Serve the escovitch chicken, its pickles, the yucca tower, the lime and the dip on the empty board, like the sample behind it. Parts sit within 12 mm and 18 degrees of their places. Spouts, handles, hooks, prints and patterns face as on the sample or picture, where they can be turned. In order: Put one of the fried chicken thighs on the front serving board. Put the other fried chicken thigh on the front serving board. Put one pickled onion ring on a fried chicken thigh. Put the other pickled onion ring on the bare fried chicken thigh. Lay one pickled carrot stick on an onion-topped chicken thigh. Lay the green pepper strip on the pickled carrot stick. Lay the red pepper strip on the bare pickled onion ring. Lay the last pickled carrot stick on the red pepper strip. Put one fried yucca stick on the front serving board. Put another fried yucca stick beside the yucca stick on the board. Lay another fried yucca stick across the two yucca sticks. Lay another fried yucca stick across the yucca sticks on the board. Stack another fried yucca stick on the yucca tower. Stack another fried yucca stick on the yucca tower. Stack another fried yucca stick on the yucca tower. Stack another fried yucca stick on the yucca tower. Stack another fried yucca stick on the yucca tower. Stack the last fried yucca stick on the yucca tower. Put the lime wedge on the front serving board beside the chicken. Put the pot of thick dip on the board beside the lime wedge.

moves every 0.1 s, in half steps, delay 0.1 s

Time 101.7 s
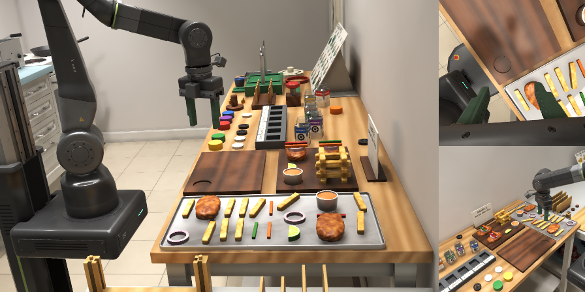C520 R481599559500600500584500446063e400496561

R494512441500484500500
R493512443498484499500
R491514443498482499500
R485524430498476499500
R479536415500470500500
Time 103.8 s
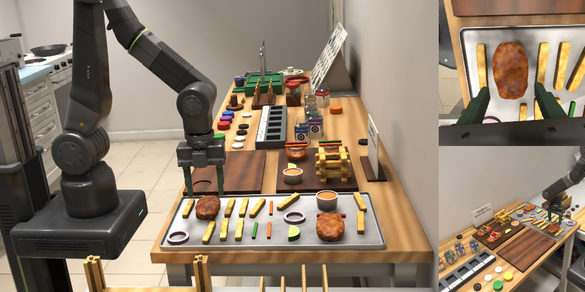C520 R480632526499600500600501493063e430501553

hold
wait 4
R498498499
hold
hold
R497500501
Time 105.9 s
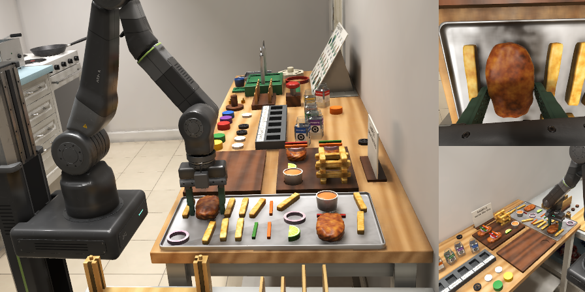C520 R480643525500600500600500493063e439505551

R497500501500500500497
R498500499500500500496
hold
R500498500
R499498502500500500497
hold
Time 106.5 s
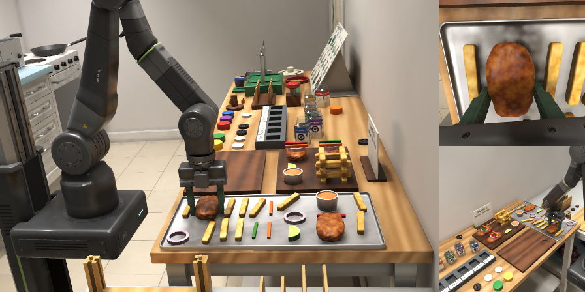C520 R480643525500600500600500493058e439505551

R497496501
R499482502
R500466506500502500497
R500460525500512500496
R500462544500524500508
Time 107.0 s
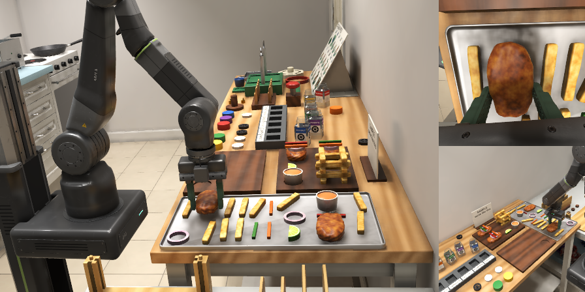C520 R480637527500600500599500489056e434503553

R500472557500540500500
R503480562500552500500
R507486563500564500500
R509488564501572498500
R509490564501576498500
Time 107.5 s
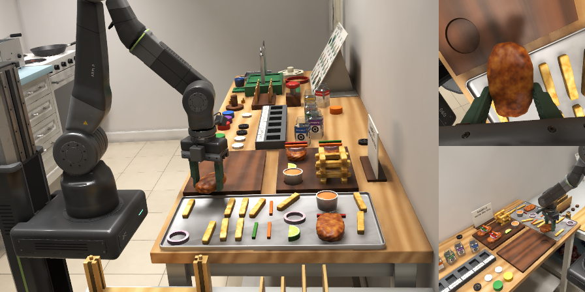C520 R481632543500600499581500442056e427500560

R507490563503578499500
R506492565502578501500
R504494566502576501500
R502496566501576498500
R500496565501578498500
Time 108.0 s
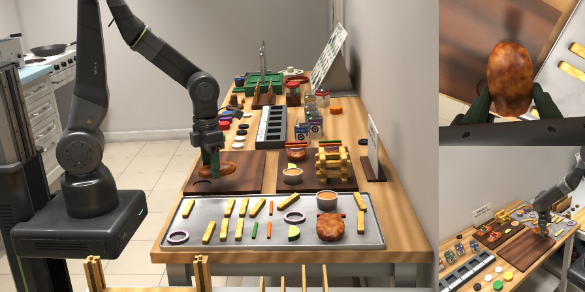C520 R483631561500600499524499403056e425500566

R496498564502578501500
R494498563502576501500
R496498564501576498500
R500500565501578498500
R502502564502578501500
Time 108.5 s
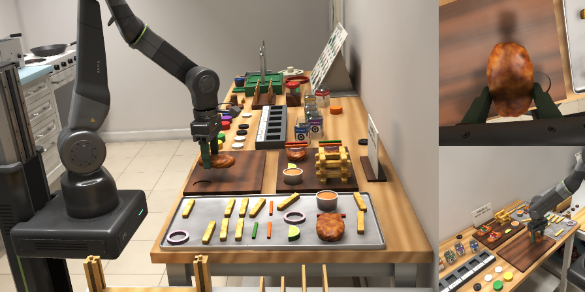C520 R482631578500600499454499411056e424500572

R502502564502576501500
R502502564500576500500
R502504564501578498500
R502506564501578498500
R502508564500576500500
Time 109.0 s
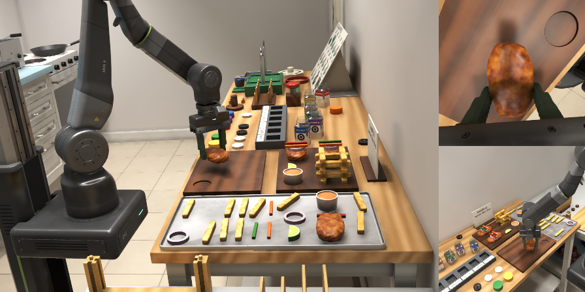C520 R483632596500600499407500463056e427502579

R503510562502568501500
R501512561503560499500
R500518557501546498500
R500526551500532500500
R503528530500518500500
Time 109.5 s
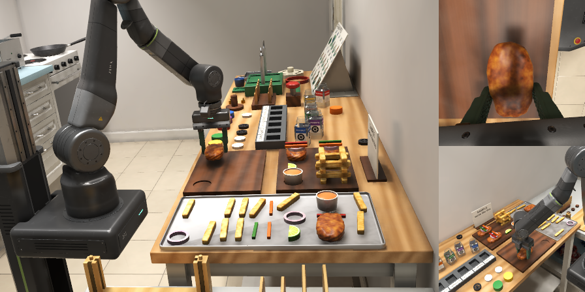C520 R484637612500600499401500511056e431506589

R501524509
R499512497
hold
hold
R498500499502500501512
hold
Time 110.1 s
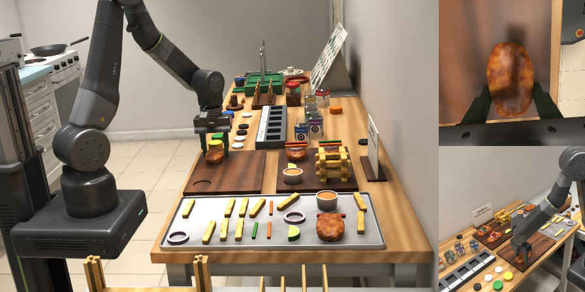C520 R484640613500600500401500514056e434507591

hold
hold
R499496497
R499480497
R501462496
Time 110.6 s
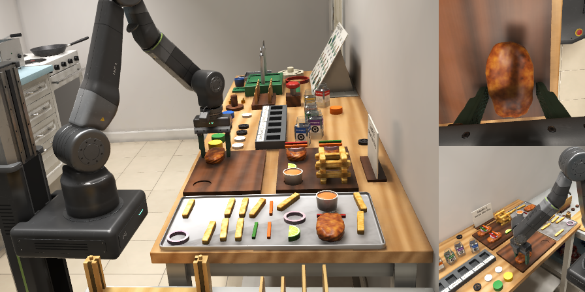C520 R484640613499600500401499514068e433506590

R504444489
R512436477
R528446446
R544464417
R551478403
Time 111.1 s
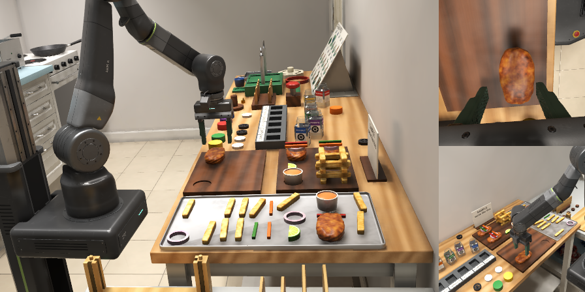C520 R489626606500600500401500514068e428502580

R552486399498502499500
R552490399
R554494398
R552496397
R552498397
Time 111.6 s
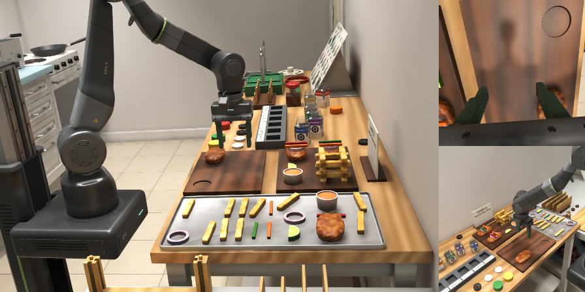C520 R503623579500600500401500515068e435503572

R554500400498502499500
R554502400
R552502399
R552504399
R552506399500502500500
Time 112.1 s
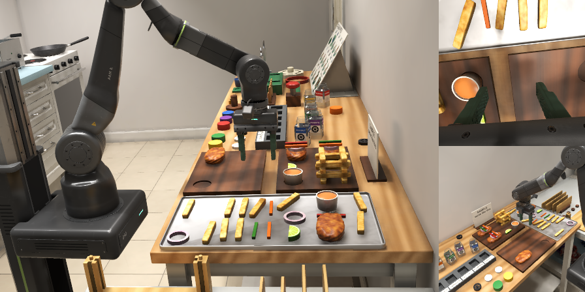C520 R517623552499600500401499516068e447508562

R554506400
R551506401
R551508401499502497500
R551510401
R551512401
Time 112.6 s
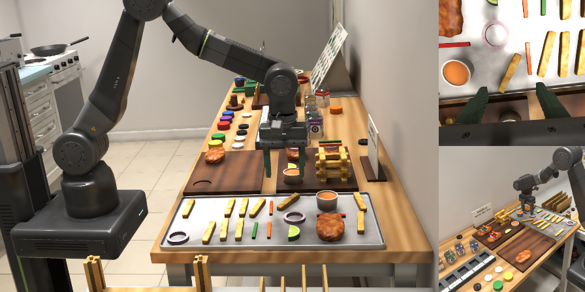C520 R532625525500600500402500518068e461517550

R551514403
R551516403498502499500
R549522409
R544526417
R529526442
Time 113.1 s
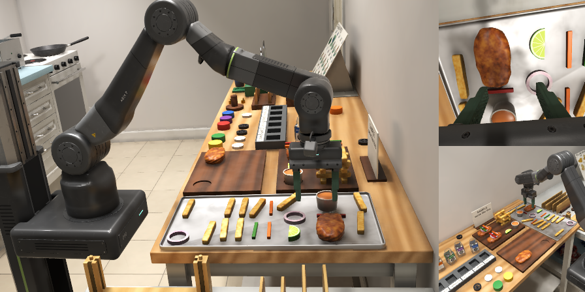C520 R546630499500600500402500518068e474531537

R514522469500502500500
R503512490
hold
R499498502
hold
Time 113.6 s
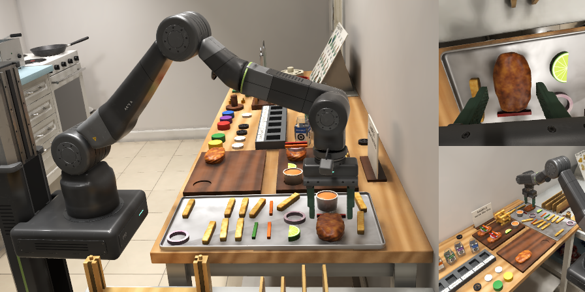C520 R549634493499600500402499519068e477535534

R499500502
R497510503500496500500
R496520505500494500500
R497526503
R497528501
R497526501
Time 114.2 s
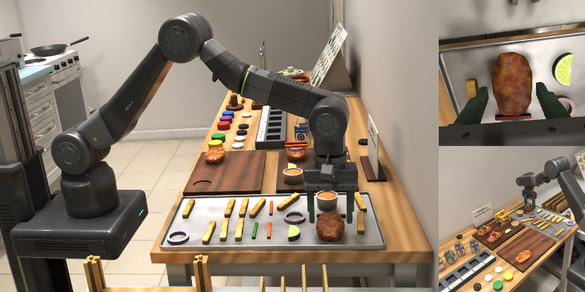C520 R549639493499600500401499517068e478537534

R499520502
R499510502
hold
hold
hold
hold
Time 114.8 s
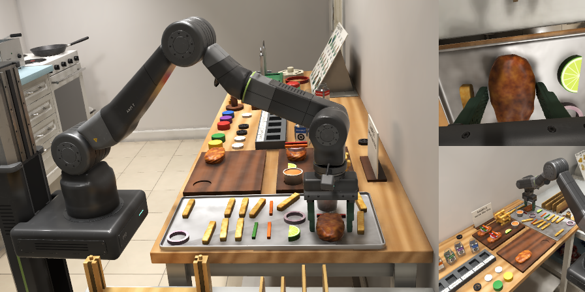C520 R549643493499600500401499517068e479538533

R498498499500500500497
R497498501500500500496
hold
R499498502
R500498500498500499497
hold
R497498501501500498497
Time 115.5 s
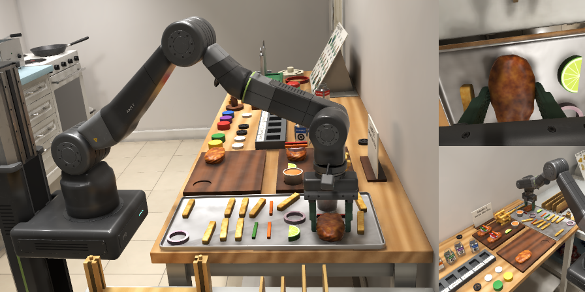C520 R549643493499600500401500517061e479538534

hold
R497498501500500500500
R499498502500500500497
hold
hold
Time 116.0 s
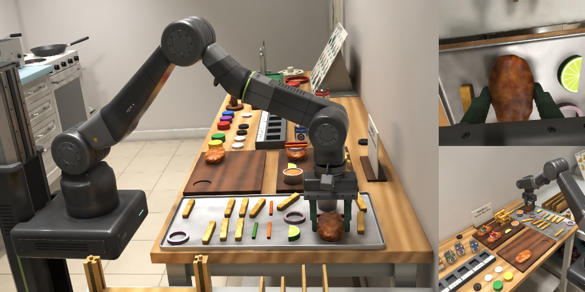C520 R549643493500600500401500517057e479538534

R497490501
R497472501
R493450516
R484432543
R473432569
R467446588
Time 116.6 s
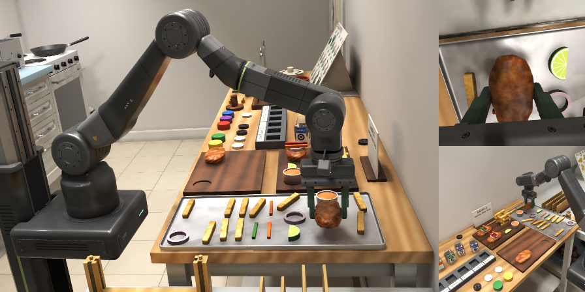C520 R547632499500600500401500517057e472529539

R463464600500498500500
R462476603
R460482603
R462488603
R462494605
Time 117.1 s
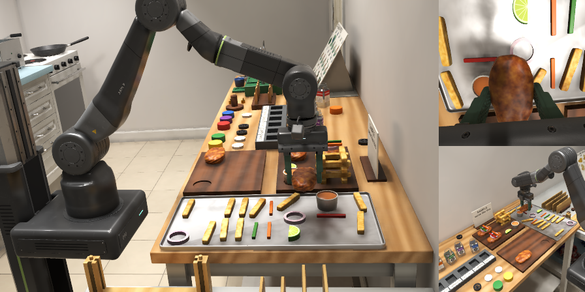C520 R537624526500600500401500516057e461517553

R462496605
R460498605500498500500
R460502603
R460506603
R462506603
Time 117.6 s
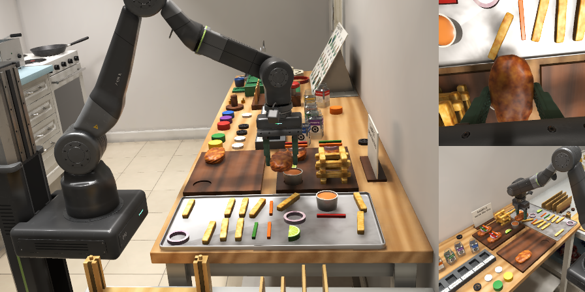C520 R527625554500600499401501515057e452511566

R462510603
R460512603502498501500
R460514603
R461516601
R461520599
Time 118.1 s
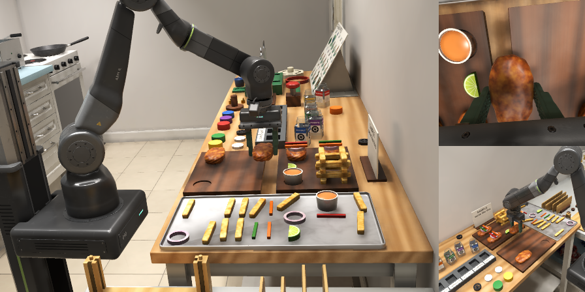C520 R517628582500600500401500514057e446509578

R462526597
R467530588
R473534569
R482534542
R490528518
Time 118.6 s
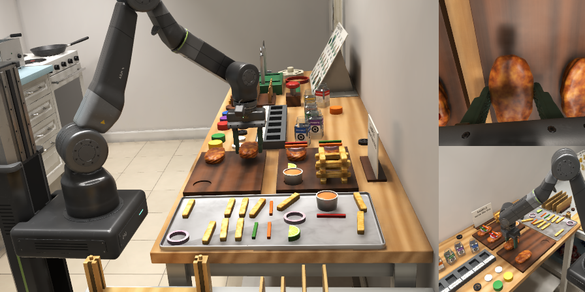C520 R509637605500600499401500514057e447512589

R497516503
R499506497
R499500497500498500500
hold
hold
